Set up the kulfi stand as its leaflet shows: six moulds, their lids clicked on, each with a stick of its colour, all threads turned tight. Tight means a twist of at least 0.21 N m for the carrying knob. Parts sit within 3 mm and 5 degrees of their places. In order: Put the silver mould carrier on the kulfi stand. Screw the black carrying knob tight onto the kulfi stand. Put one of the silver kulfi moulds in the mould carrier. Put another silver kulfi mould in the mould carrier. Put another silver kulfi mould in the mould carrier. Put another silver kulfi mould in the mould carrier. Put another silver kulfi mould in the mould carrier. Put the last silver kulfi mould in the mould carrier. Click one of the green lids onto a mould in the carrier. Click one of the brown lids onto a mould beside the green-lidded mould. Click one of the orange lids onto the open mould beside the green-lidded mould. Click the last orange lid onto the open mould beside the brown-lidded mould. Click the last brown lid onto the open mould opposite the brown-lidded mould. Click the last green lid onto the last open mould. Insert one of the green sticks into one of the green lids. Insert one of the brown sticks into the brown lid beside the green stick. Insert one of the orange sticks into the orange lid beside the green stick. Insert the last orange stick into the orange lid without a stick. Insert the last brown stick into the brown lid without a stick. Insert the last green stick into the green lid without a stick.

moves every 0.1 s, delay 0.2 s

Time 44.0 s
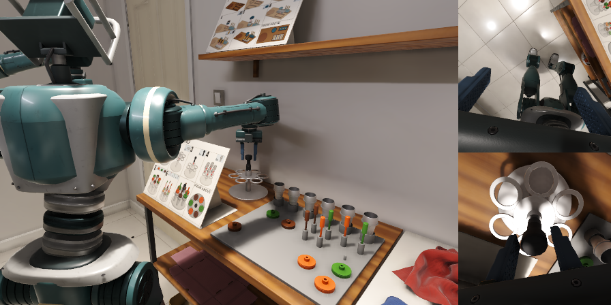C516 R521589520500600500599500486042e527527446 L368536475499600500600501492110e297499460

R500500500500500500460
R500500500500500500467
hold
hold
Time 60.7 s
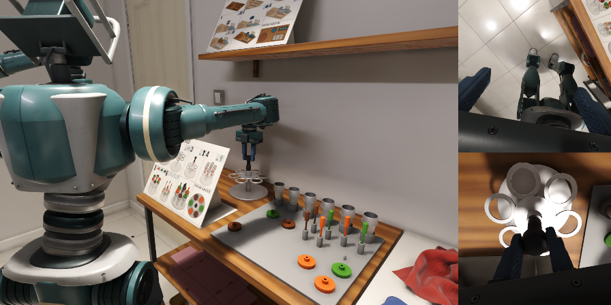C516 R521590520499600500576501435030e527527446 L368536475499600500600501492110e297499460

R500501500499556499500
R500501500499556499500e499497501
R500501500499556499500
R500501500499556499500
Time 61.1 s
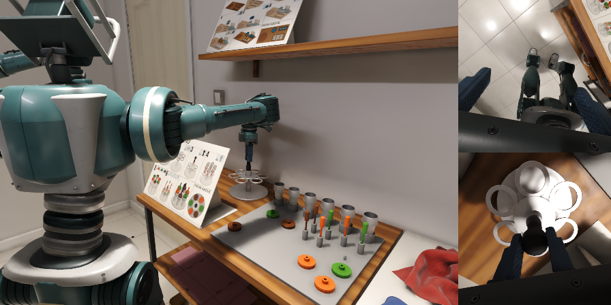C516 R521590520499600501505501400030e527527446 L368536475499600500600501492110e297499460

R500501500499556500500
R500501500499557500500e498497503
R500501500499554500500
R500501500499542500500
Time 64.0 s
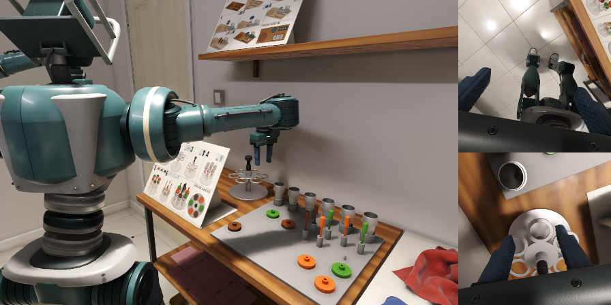C516 R536588499500600500423500436054e537526425 L368536475499600500600501492110e297499460

R528515482499482500500
R523515486500486500500
R516513490500490500500
R508508495500494500500
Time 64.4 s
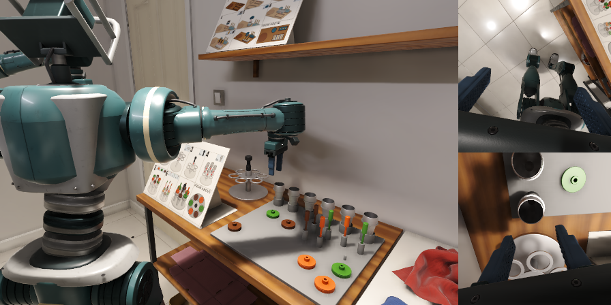C516 R547594490500600500443500418054e539528417 L368536475499600500600501492110e297499460

R503503499
hold
hold
R500508500
R500517500
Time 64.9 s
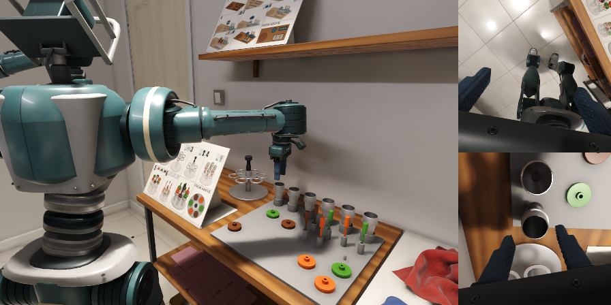C516 R550597488500600500449500414054e540529415 L368536475499600500600501492110e297499460

R500520499501500500500
R500518500
R499516500e500500503
R499514500e500499503
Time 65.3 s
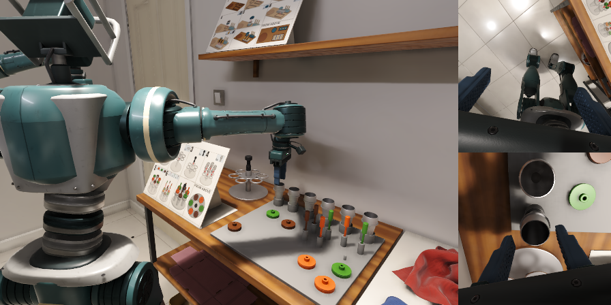C516 R550602488500600500449500414054e540530416 L368536475499600500600501492110e297499460

R500508500e500499502
hold
hold
hold
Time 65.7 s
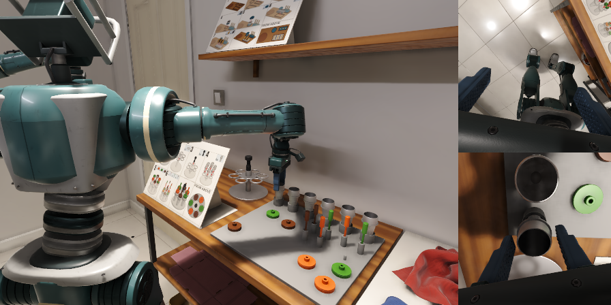C516 R550608488500600501449501414054e539530417 L368536475499600500600501492110e297499460

R500500500500501501460
R500500500500501501460
R500500500500500500460
R500500500500500500460
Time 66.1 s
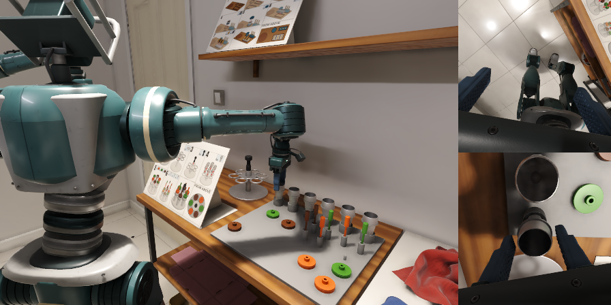C516 R550608488499600501448500414049e539530417 L368536475499600500600501492110e297499460

R500500500500500500490
R500500500500500500490
R500500500500500500490
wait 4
R500488500
R499474500
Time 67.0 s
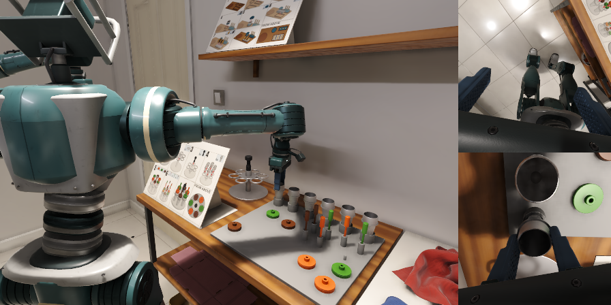C516 R550608488499600501448501414039e539530417 L368536475499600500600501492110e297499460

R496464501500499500500
R490462502500498500500
R477464504500497500500
R463468507500495500500
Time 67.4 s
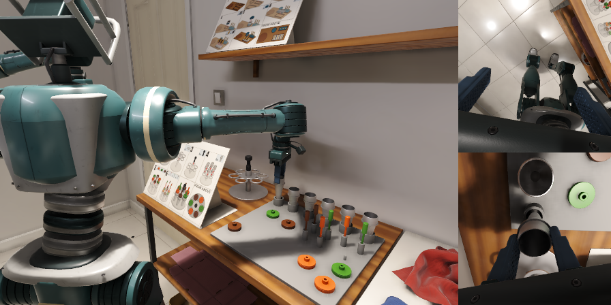C516 R549599488500600501449501414039e540529415 L368536475499600500600501492110e297499460

R453476511499493500500
R447484514499492500500
R446491518499492500500e492490527
R448494522500492500500
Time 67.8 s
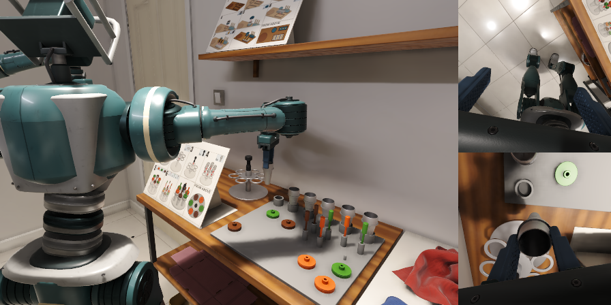C516 R536586492500600501455501411039e539527416 L368536475499600500600501492110e297499460

R452496529500492500500
R458499536500492500500
R471500546500492501500
R485500552500492501500
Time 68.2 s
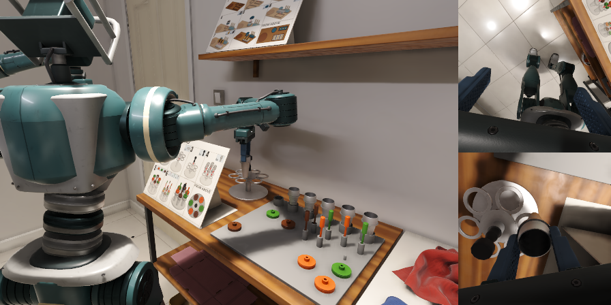C516 R514582502500600500466500406039e535523430 L368536475499600500600501492110e297499460

R502501554500493500500
R513503550501493500500
R517504539501494500500
R515505526501496499500
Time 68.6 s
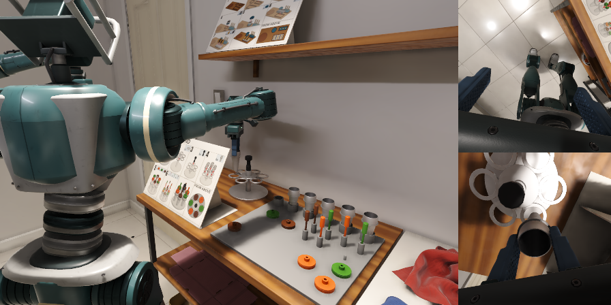C516 R507582523500600499477499403039e524523450 L368536475499600500600501492110e297499460

R510504513501498499500
hold
hold
hold
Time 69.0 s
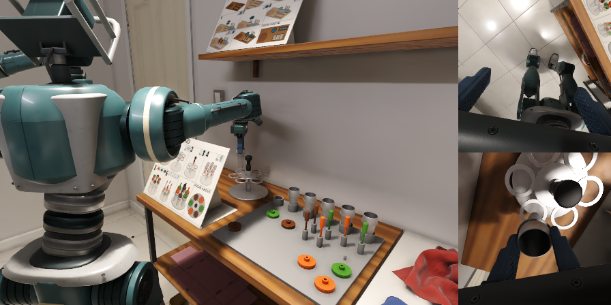C516 R513584535500600500483500401039e515525460 L368536475499600500600501492110e297499460

hold
hold
R500510500
R500522499
R500531499
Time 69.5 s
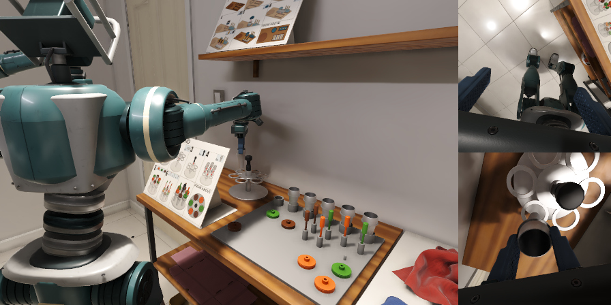C516 R514584535500600500483500401039e515525460 L368536475499600500600501492110e297499460

R501533500
R500531500
R500527500e497508501
R500521500
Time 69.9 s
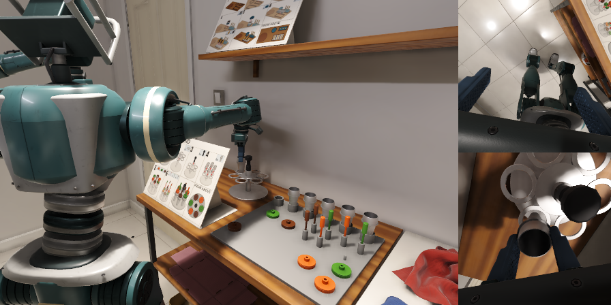C516 R514596534500600500483500401039e515530460 L368536475499600500600501492110e297499460

R500514500
R500507500
R500502500
hold
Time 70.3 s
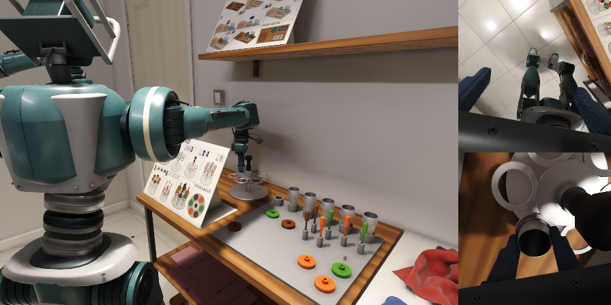C516 R514605534500600500483500401039e514534461 L368536475499600500600501492110e297499460

hold
R500501500500500500512
hold
hold
hold
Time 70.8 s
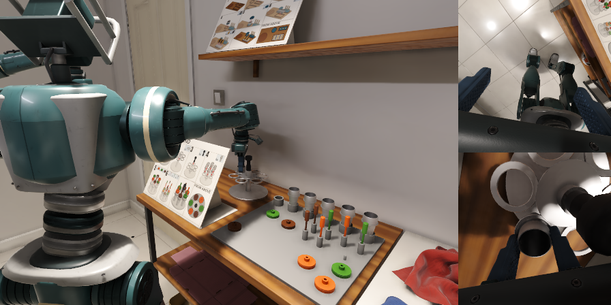C516 R514605534500600500483500401041e514534461 L368536475499600500600501492110e297499460

hold
hold
R500489500
R498479497500500500503
R494477486500499500500
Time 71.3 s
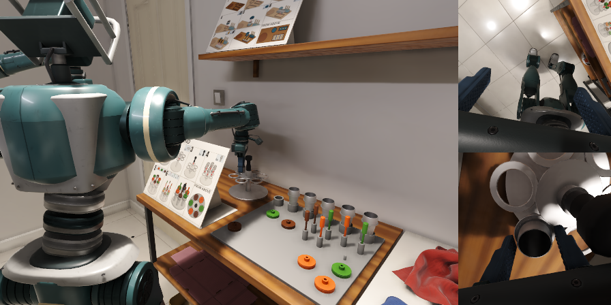C516 R514605534500600500483500401051e514534461 L368536475499600500600501492110e297499460

R490482473
R489487460500498500500
R492491450500497500500
R502494445499497501500
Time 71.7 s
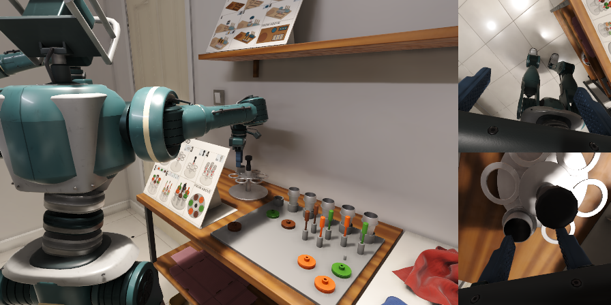C516 R510597527500600501484501401054e520529455 L368536475499600500600501492110e297499460

R513496446499497501500
R524498452
R531499459499498500500
R533500467499497500500
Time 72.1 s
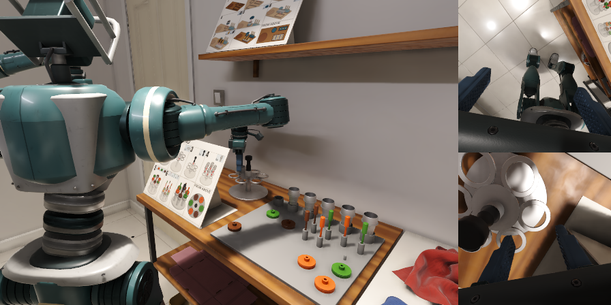C516 R512594505500600501489501401054e533527436 L368536475499600500600501492110e297499460

R534501473
R540501476499498500500
R546501477499497500500
R551501478499497500500
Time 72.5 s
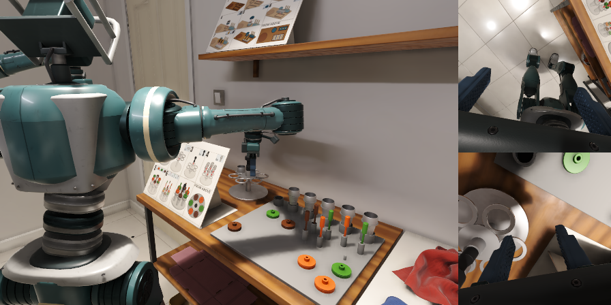C516 R525594491500600501492501400054e539528419 L368536475499600500600501492110e297499460

R552501480500497500500
R552502482500497500500
R550503485
R540504489500498500500
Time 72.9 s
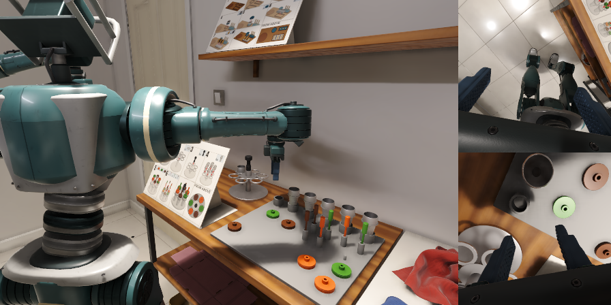C516 R546595481500600500496500400054e540530408 L368536475499600500600501492110e297499460

R528505493
R514504496
hold
R500500500
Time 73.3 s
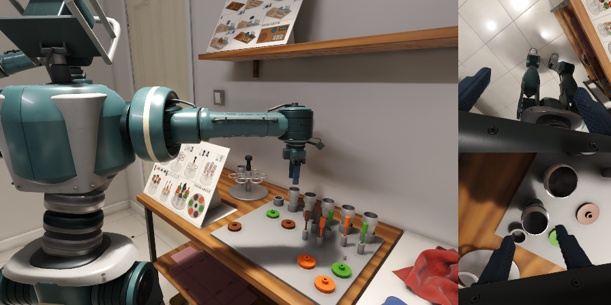C516 R562596476499600500498500400054e541530405 L368536475499600500600501492110e297499460

hold
R500501501
R500509500
R500517499
R500520499
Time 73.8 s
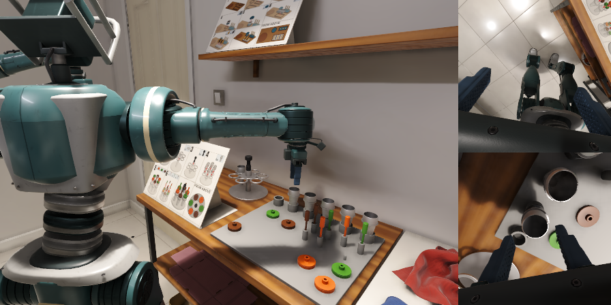C516 R562597476500600500498500400054e541530405 L368536475499600500600501492110e297499460

R500519500
R500516500501500500500
R499514500
R500508500
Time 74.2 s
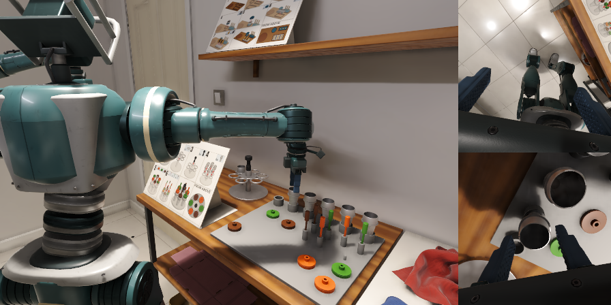C516 R562605476500600500498500400054e541531407 L368536475499600500600501492110e297499460

hold
R500500500
hold
R500500500500500500460
R500500500500500500460
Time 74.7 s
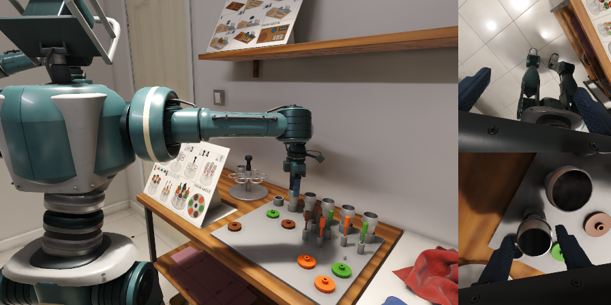C516 R562608476500600501498501400054e541531407 L368536475499600500600501492110e297499460

R500500500500500500460
R500499500500500500460
R500499500500500500490
R500500500500500500490
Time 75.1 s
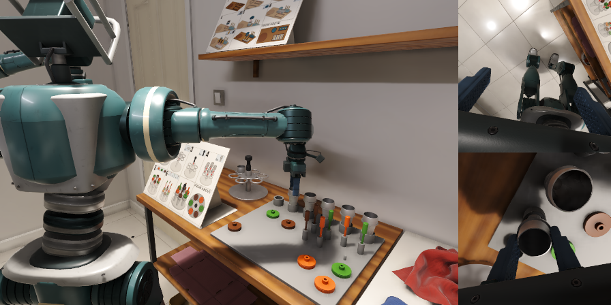C516 R562608476500600501498501400040e541531407 L368536475499600500600501492110e297499460

R500500500500500500490
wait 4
R500489500
R500477501
R498469503500501500500
R496468507500503500500
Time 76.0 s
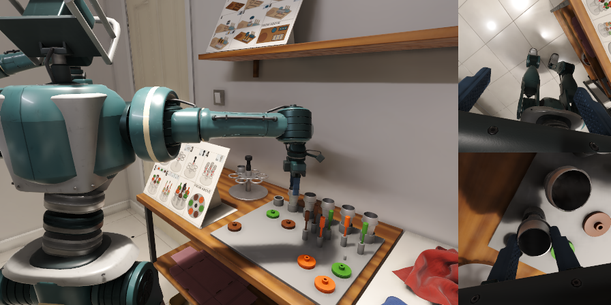C516 R562606476500600501498501400039e541531406 L368536475499600500600501492110e297499460

R492470518499508500500
R487474530499514500500
R483481538500517500500
R482486539500518499500
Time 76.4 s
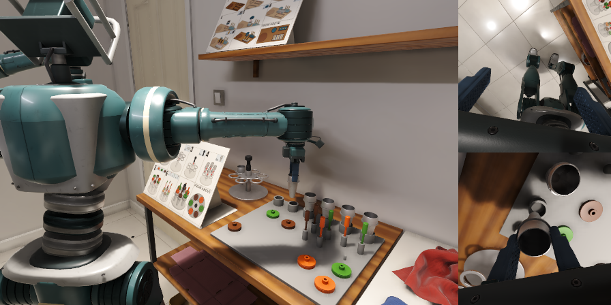C516 R560593480500600501493501400039e541530407 L368536474499600500600501492110e297499460

R482490539500518499500
R481492539500518500500
R480495538500518500500e485493537
R480496538500518500500e483493537
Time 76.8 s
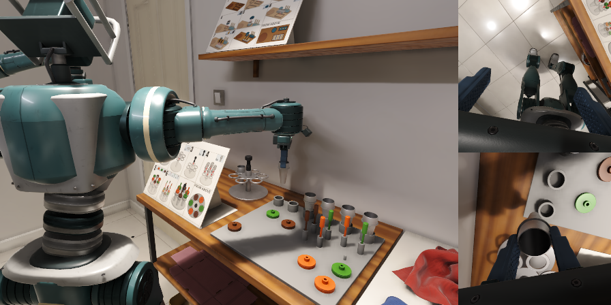C516 R554586496500600500467500405039e538529422 L368536475499600500600501492110e297499460

R480495538500518499500e481498536
R478496537500518499500e478499536
R477498535500518500500
R476497535500518500500
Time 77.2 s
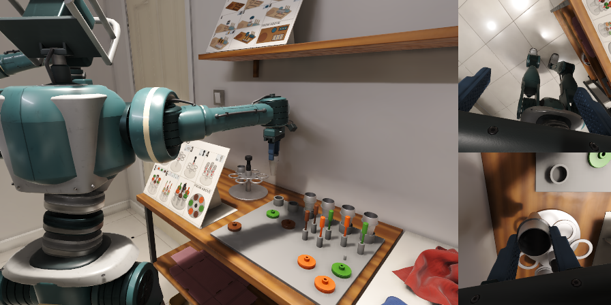C516 R546584513500600500444500417039e532527439 L368536475499600500600501492110e297499460

R474497533500518500500
R474500529500516499500
R479502521501513499500
R485504513501509499500
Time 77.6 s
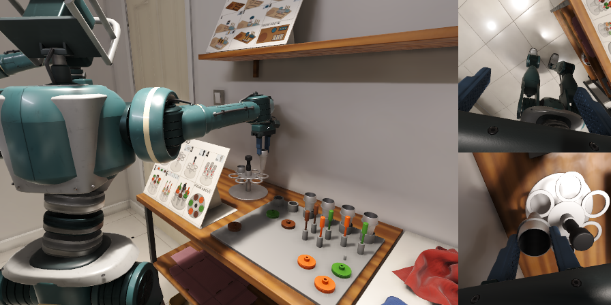C516 R536583527499600499424499435039e521527454 L368536475499600500600501492110e297499460

R492503506
R497501502500501500500
hold
hold
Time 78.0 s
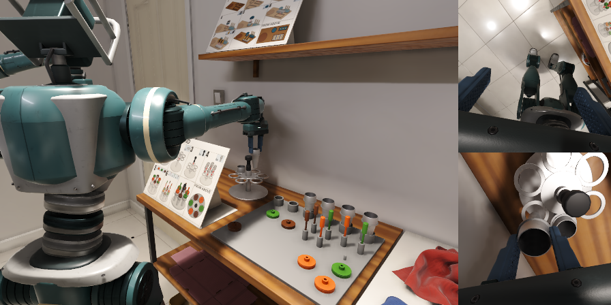C516 R529584534500600500415500447039e514527461 L368536475499600500600501492110e297499460

R500511499
R500522499
R500531499
R500533500501500501500
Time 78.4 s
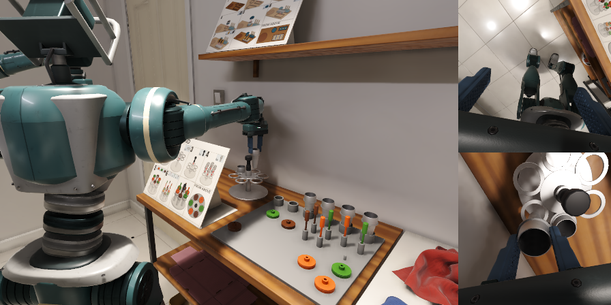C516 R529586534500600500415500447039e514528461 L368536475499600500600501492110e297499460

R500531500
R500527500
R500521500
R500514500
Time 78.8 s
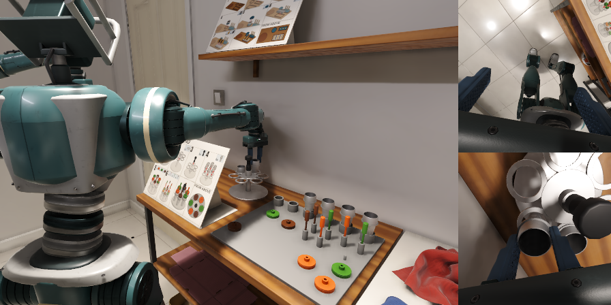C516 R529599534499600500415500447039e514534461 L368536475499600500600501492110e297499460

R500507500
hold
hold
hold
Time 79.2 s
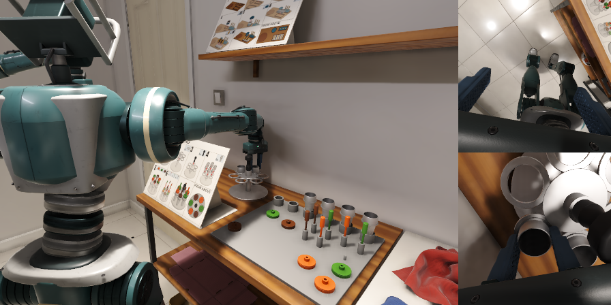C516 R529605534499600501415500447039e513538461 L368536475499600500600501492110e297499460

R500501500499500500512
hold
hold
hold
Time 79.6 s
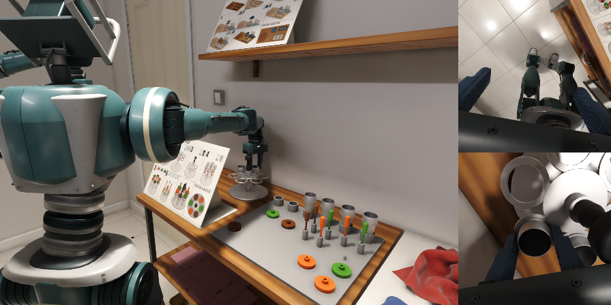C516 R529606534499600500415500447048e513538462 L368536475499600500600501492110e297499460

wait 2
R500488500
R500475500
R500465500
R501463500
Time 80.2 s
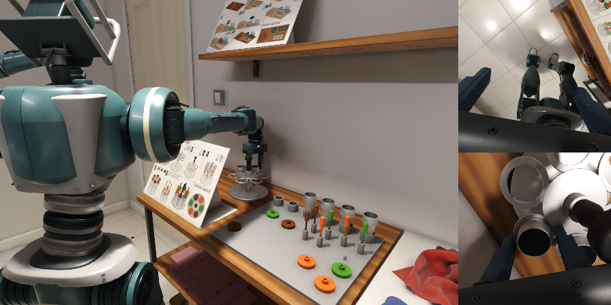C516 R529604534499600500415500447051e513537462 L368536475499600500600501492110e297499460

R506469499500499500500
R513479495500497500503
R526488487500494500500
R536493478500491500500
